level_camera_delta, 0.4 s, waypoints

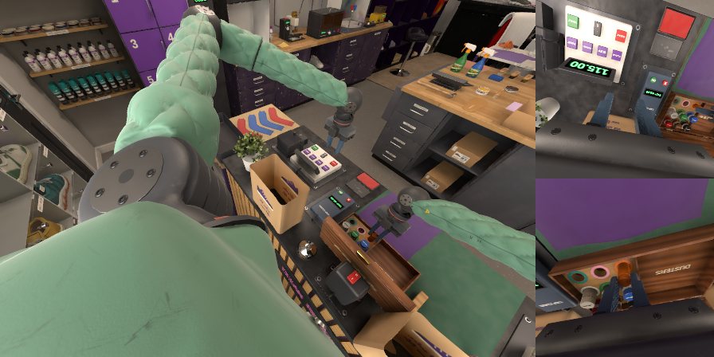R 419 742 320, -29 94 -19, 55 0 -84, 21. L 278 560 635, 0 100 0, 57 0 -82, 40. Base. Head 55 50. Camera 1693, 0 77 64, 100 1 0

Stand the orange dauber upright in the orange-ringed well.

R500508500500500500497 L500500500 B500500500
